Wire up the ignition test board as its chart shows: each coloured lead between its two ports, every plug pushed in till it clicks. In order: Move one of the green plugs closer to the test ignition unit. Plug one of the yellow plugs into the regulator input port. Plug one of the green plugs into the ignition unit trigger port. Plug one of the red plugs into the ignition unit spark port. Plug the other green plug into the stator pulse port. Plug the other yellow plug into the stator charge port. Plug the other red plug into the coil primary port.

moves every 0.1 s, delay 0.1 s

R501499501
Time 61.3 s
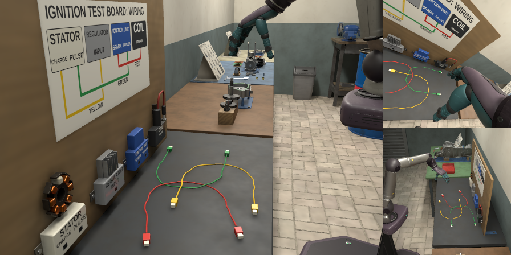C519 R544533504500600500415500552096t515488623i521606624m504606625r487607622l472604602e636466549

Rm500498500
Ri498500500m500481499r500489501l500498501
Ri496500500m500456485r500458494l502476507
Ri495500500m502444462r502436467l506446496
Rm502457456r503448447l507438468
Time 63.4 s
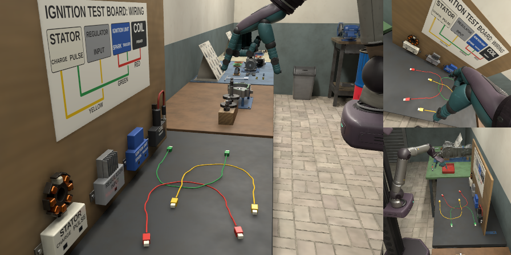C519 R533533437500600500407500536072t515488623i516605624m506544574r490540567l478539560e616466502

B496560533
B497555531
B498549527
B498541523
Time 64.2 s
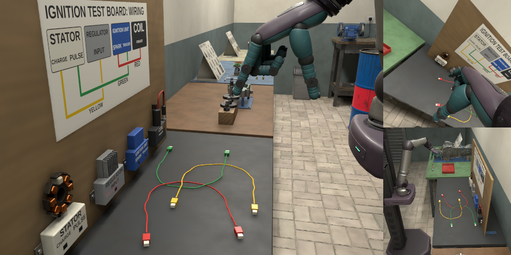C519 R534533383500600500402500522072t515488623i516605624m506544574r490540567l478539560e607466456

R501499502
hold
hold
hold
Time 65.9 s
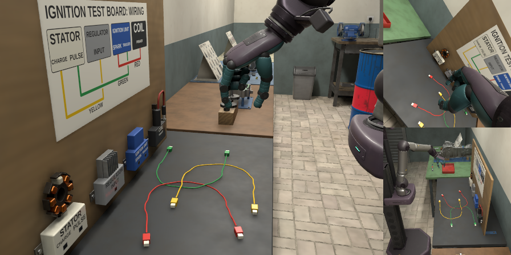C519 R525546415498598520401500489024t515519624i515573625m506544574r490540567l478539560e616463465

R485535567510483503500t500509500i500495500
R485535566510483503500t500509500i500495500
R486535566510482504500t501507498i501492498m500500499r500500499l501500499
R486535566510482504500t500503500i500497500m501500500l501500500
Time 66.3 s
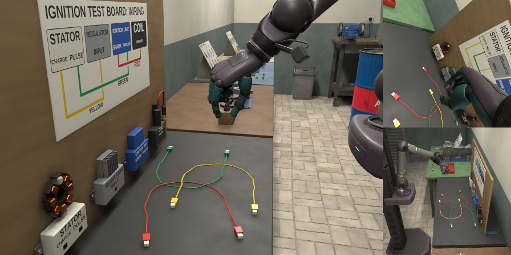C519 R519557436491595530404500471009t515529625i516563625m506544574r490540567l478539560e618462468

R487534564509483505500t500508497i501491497m500500499l500500499
R489528553508486504500t501517494i502484493m500500497r500500497l500500498
R492521541506489503500t500502500i500498500m499500500r500500499l500499500
R494515531504492503500t501505499i501496499m500500499r500500498l500500499
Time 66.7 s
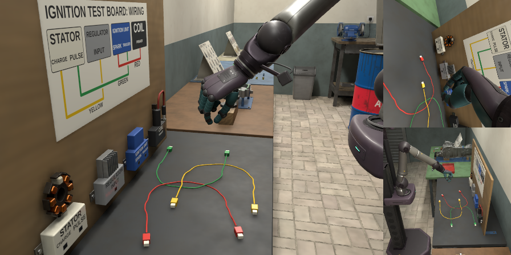C519 R514568457481591537411500453000t516539622i517552622m506544573r490540565l479539559e613463470

R496514527503493502500t500494502i499507502m500500502r500500501l500500501
R497514526503493502500t500494502i499508502r500500502l500500501e488503481
R495519535505491503500t499494502r500500502
R491524547506488505500
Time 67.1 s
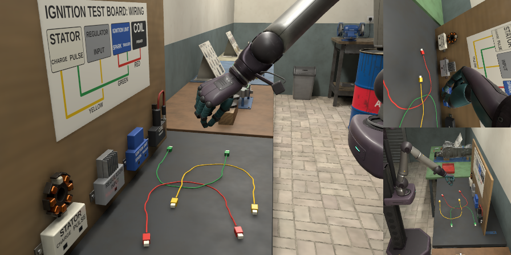C519 R512573466475589539416500446000t516536623i516556624m506544574r490540565l478539559e609464469

R487528559508485507500e459515495
R485530566508484508500
R486532567508484508500
R487533566507484508500
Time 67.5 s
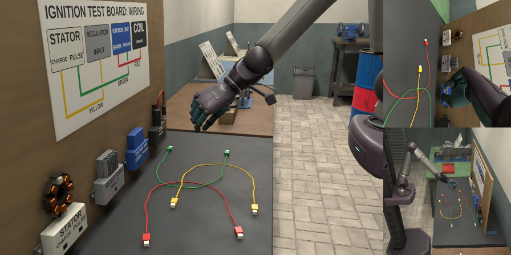C519 R508582482464584540425500434004t515533624i516560625m506544574r490540566l478539559e598468465

R487534565507483508500
R487534565506483508500
R487534565506484508500
R487534564505484509500
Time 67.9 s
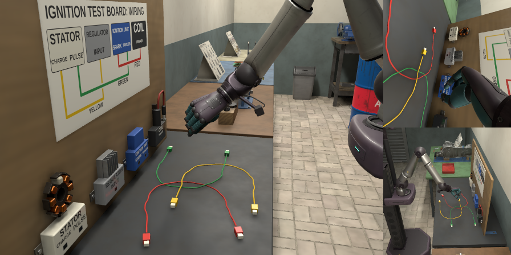C519 R502592503450577539439500421004t515533624i516560625m506544574r490540566l478539559e581478474

R487534563505484509500
R486534563504484509500
R485534563504484509500
R483534562504485509500
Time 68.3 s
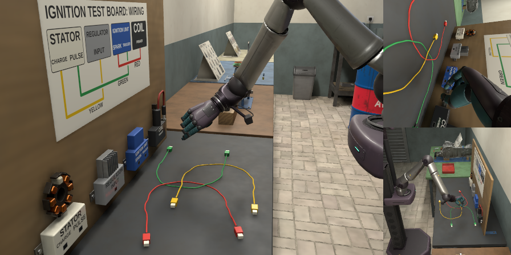C519 R497603523437570533453500411004t515533624i516560625m506544574r490540566l478539559e569493489

R481534559503485509500
R479533556503485509500
R478530549503487508500
R477526541502489507500
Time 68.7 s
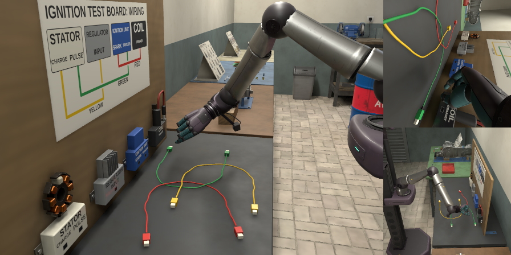C519 R489615544424562522471499404004t515533624i516560625m506544574r490540566l478539559e563518510

R478520529502491506500
R481514519501494505500
R487508510
R493504505
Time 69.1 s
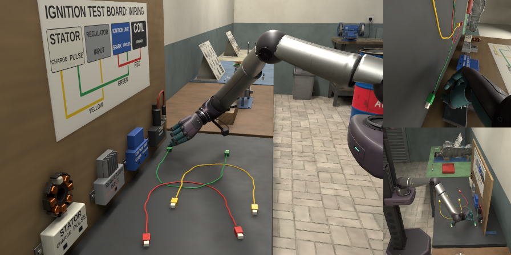C519 R482621553419557516481500402004t515533624i516560625m506544574r490540566l478539559e563533517

hold
hold
hold
hold
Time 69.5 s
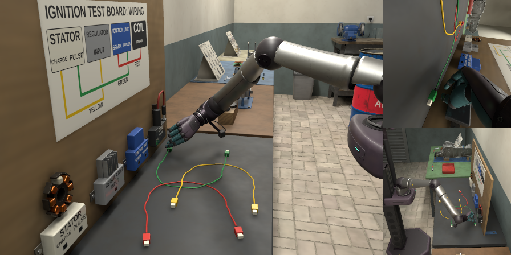C519 R480622554418556515481500402004t515533624i516560625m506544574r490540566l478539559e563534517

hold
hold
R501498499
R501498499500499500500
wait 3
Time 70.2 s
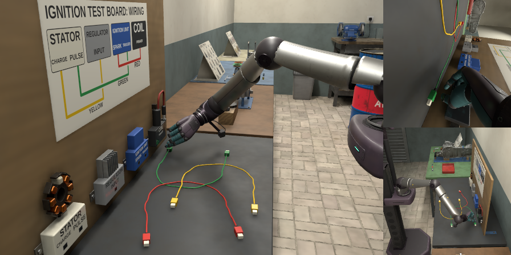C519 R480622554418556515482500402004t515533624i516560625m506544574r490540566l478539559e563534517

R499501500
R498503501501501500500
R496504502
R495505503
R493505503
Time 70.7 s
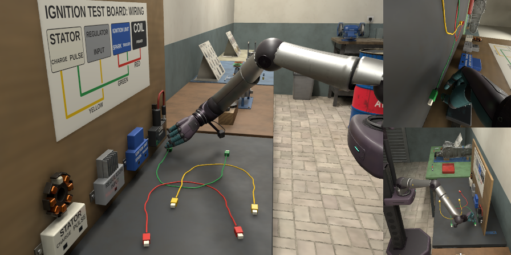C519 R480623554419556516481500402004t515533624i516560625m506544574r490540566l478539559e563536517

R492506502
R492507501
R494509501
R497510500
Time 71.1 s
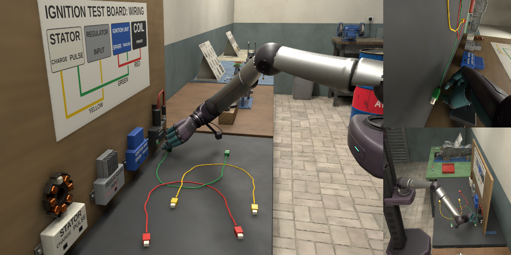C519 R477625555419556516481500402004t515533624i516560625m506544574r490540566l478539559e562541518

R499507500
R502505499
R506502499
R513501497
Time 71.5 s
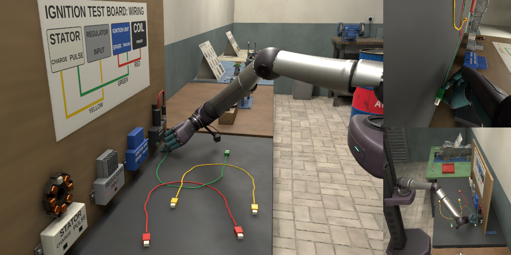C519 R476628555419556516481500402004t513533624i516560625m506544574r490540566l478539559e562542518

R520501495t504500500
R527501494
R532500493t505500500
R534500493
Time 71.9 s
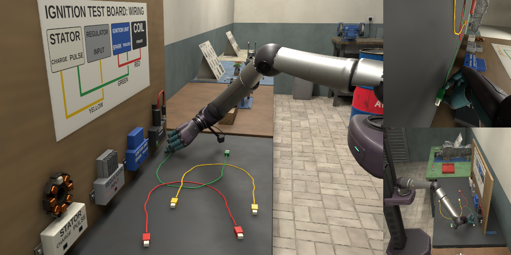C519 R481628554418555516481501402004t512533624i516560625m506544574r490540566l478539559e563539518

R533499493t506500500
R524495495
R513490497500501499500t506493500i499507500
R505485498500504499500t505491500i499508500
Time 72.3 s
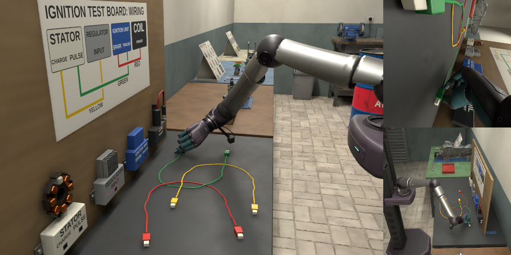C519 R490627552418555516481501402004t514533624i516560625m506544574r490540566l478539559e564532518

R501483498500508499500t502490500
R501483497499515499500t498496500
R502485496499523499500t496500500
R502489496499531498500
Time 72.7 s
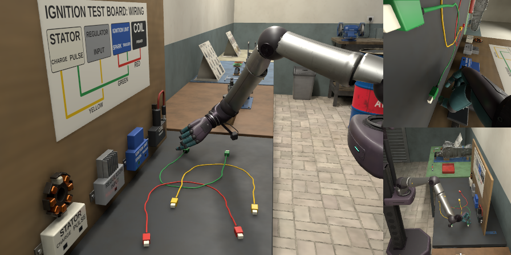C519 R491623552420556522474501404017t519523624i515568625m506544574r490540566l478539559e564526515

R503492496499536497500
R503495495498539497500
R504497496497540497500
R504498496497541497500
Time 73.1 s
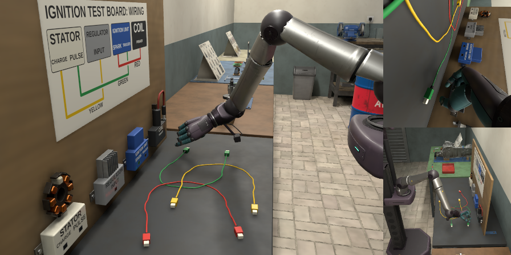C519 R492620553434558548441500419016t515525624i515568625m506544574r490540566l478539559e564514508

R504499496497542497500
R503500496497542497500
R503500497497542498500
R502500499497541499500
